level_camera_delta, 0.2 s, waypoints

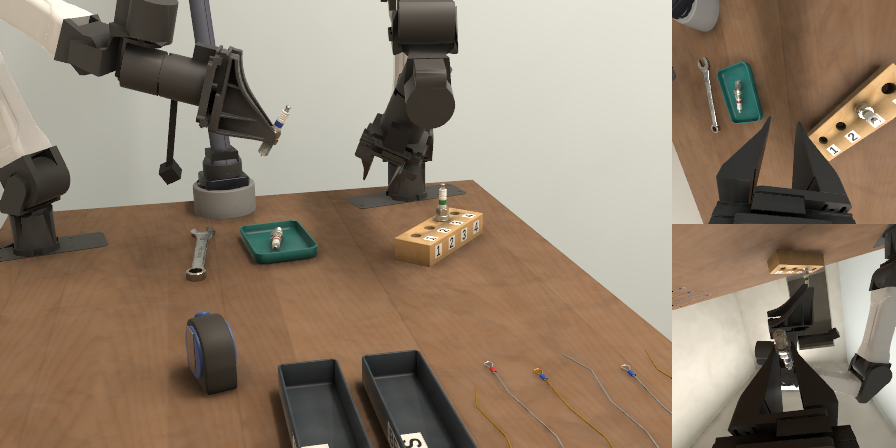R -95 252 1112, 96 28 1, -1 -1 100, 18. L 52 330 1175, -37 91 20, 91 40 -14, 34. Camera 1234, -1 32 95, 100 3 0

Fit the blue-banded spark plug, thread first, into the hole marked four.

R536507517503502486490 L530483505489506502500
